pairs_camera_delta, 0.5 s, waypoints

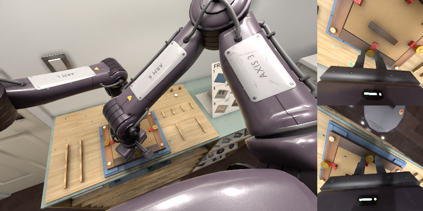R -94 194 550, 0 62 78, -58 64 -50, 27. L -156 61 655, 0 62 78, -66 59 -47, 28. Base. Camera 633, 0 -62 -78

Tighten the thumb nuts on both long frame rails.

R: position x=+0 y=+0 z=+0 rotation rx=-0.1 ry=-40.1 rz=-50.1 | L: position x=+0 y=+0 z=-1 rotation rx=-0.1 ry=-37.0 rz=-46.4 | base forward=+0 left=+0 turn_left=+0.0
